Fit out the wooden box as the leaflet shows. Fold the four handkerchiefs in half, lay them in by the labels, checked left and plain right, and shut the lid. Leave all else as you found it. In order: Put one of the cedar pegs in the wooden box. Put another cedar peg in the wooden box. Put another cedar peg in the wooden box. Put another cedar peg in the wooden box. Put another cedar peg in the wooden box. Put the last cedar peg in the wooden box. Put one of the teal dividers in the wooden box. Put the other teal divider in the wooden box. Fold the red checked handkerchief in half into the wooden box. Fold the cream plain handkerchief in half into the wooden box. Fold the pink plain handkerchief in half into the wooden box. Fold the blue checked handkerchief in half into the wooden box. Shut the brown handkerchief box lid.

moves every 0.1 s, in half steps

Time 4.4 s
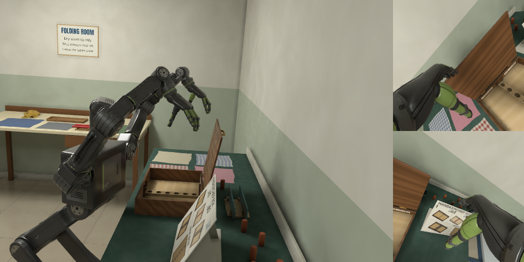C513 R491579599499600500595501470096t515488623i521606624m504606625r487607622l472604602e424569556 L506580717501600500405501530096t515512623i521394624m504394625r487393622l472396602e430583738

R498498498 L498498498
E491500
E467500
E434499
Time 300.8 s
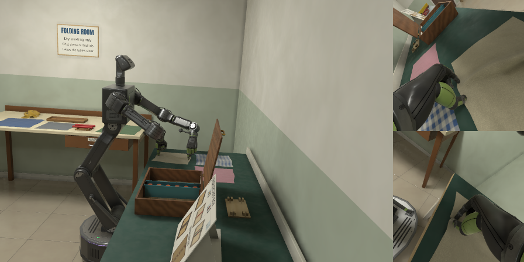C513 R440693862500600498511502599000t516539623i517553624m507545563r490543556l478542551e441625766 L498691853501600502511498599022t515478624i515427625m507456573r490460566l479461559e442629915

L498496502i500501500
L498496502
hold
L496494500498500500500
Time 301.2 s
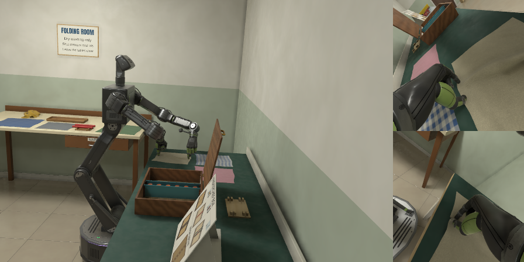C513 R440693862500600498511502599000t516539623i517553624m507545563r490543556l478542551e441625766 L498690853501600501511498599022t515479624i515428625m507456574r490460566l479461560e442629916

hold
L498496502
L498498502
L498502502
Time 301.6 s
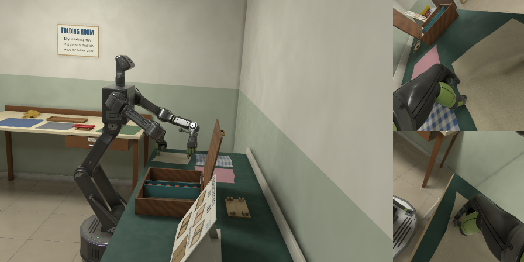C513 R440693862500600498511502599000t516539623i517553624m507545563r490543556l478542551e441625766 L498690854501600501511499599022t515479624i515428625m507456574r490460566l479461560e442629916

L498504500
hold
hold
L496498500
hold
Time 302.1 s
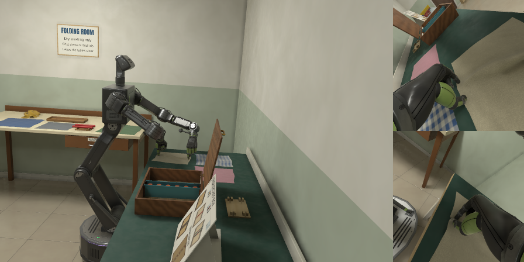C513 R440693862500600498511502599000t516539623i517553624m507545563r490543556l478542551e441625766 L498691854501600501511499599022t515479624i515428625m507456574r490460566l479461560e441630916

hold
L498500500
L498504500
L498508500
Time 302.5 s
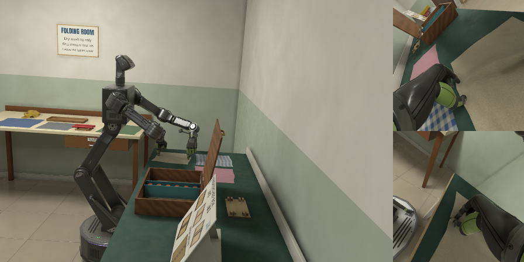C513 R440693862500600498511502599000t516539623i517553624m507545563r490543556l478542551e441625766 L498692854501600501511499599022t515479624i515428625m507456574r490460566l479461560e441630916

L498508500
L498508500t500499500
Lt500494499i500505499m500500499r500500499l500500499
Lt501489498i501509498m500500497r500500497l500500497
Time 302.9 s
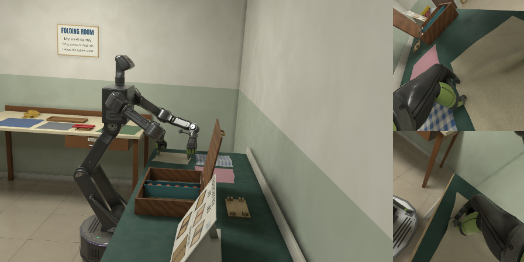C513 R440693862500600498511502599000t516539623i517553624m507545563r490543556l478542551e441625766 L498692854501600500511500599021t515478624i515429625m507456574r490460566l479461559e441630915

Lt501485497i501513497l501500497
L498508502t501488498m500500497r500500497
Lt500493499i500505500m500500497r500500497l501499498
Lt500496500i500498501m500500497l500500498
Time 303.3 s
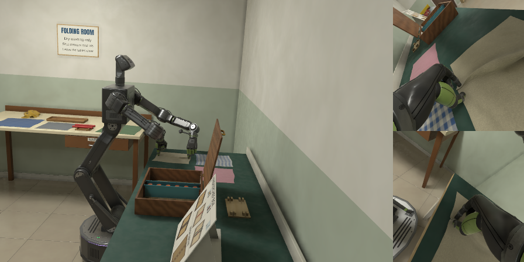C513 R440693863500600498511502599000t516539623i517553624m507545563r490543556l478542551e441625766 L498693854501600501511499599008t516471623i516440623m507456570r490460562l479460556e441630915

Lt500498501i500497502m500500497r500500497l500500498
Lt500499500i500497501m500500497l500500498
Li499497501r500499499l500499499
Lt499499500m500500501l500500501
L496508498r500499502
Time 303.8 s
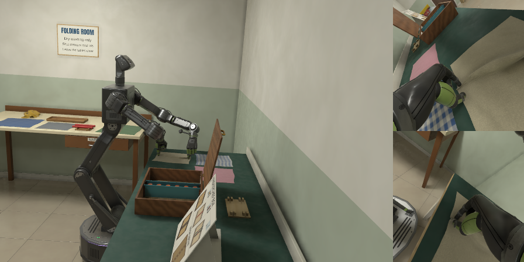C513 R440693863500600498511502599000t516539623i517553624m507545563r490543556l478542551e441625766 L498692854501600501511499599009t516471624i516439624m507456567r490459560l478460554e441630915

Lm499500503l500501502
Lt499500500i499496501m499500503r500500503l501500502
R500500498 L496508498t500496499i500501500
Lt500490498i501506499m501500500r499500500
L496506498t501484496i502512497m500500497r500500497l500500498
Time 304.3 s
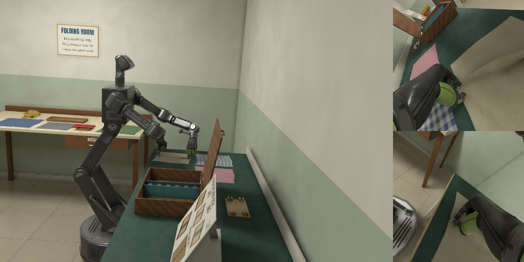C513 R440693862500600498511502599000t516539623i517553624m507545563r490543556l478542551e441625766 L498692854501600501511499599009t516471624i516439624m506456570r490459563l479460557e442630915

Lt501484496
L496506502500500502500t501489497i501510497m500500497r500500497l500500498
Li501508497m500500497r500499497l500499498
Lt501492498m500500497l500499498
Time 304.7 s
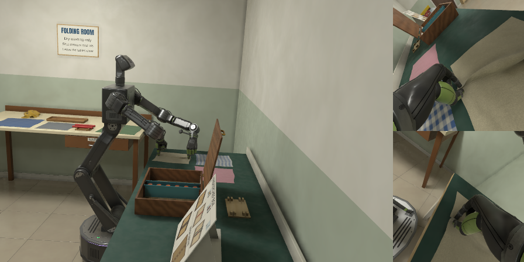C513 R440693862500600498511502599000t516539623i517553624m507545563r490543556l478542551e441625766 L498693853500600500511500599000t516461622i517444623m506456566r490459559l478460554e442630914

Li502509497r500499498l500499498
Lt501492497m500499498r500499498l500499498
Lt500491497i501510497
Lt500491497r499499499
R498498500t501510496i502491496m500500501
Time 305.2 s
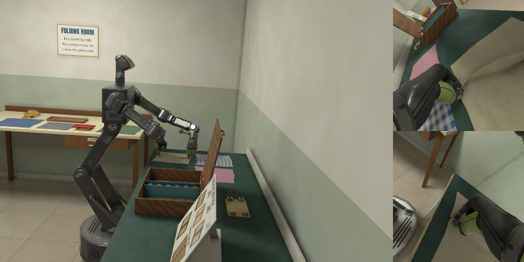C513 R440693862500600498511502599000t516539623i517553624m507545563r490543556l478542551e441625766 L498693853500600500511500599000t516460622i516445623m506455563r490457556l478458551e441630914

R498494500t500498500i500503500m500500502r500500503l500499501 Lt501490497i502511497
R498490500t499484501i499517501m499500506r500496506l500499505 Li502511496
Rt499479502i498522502m499499506r500498505l501498505 Lt501489496
R500492502 Lt501488496i502512496
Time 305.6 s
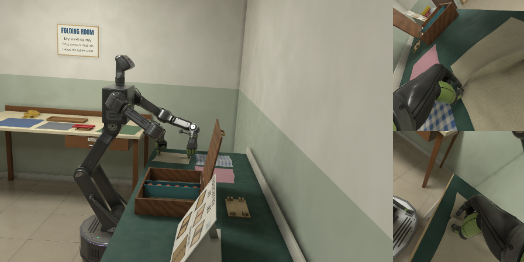C513 R440692862500600498511502599019t515523624i515571625m506544569r490541561l478540555e441625765 L498692853500600500511500599000t516461622i517445624m506455563r490457556l478458551e442630914

Rm500500503r500500502l500500502
R498494500m500500502r500500502l500500502
R498496496m500499504r500500502 Li502512495
R500496494m500500502r500500502l500500502 Lt501487495
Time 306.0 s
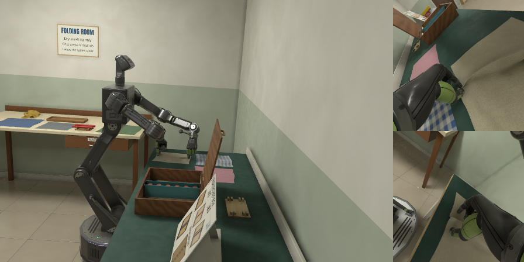C513 R440691862500600498511502599027t515518625i515576626m506543572r490541564l478540558e441624765 L498692853500600500511500599000t516461623i517445624m506455563r490457556l478458551e442630914

R498496494502500500500m500500502r500500502
R498496494m500500502
R498498492r500500501l501499501
R498498494m500500501
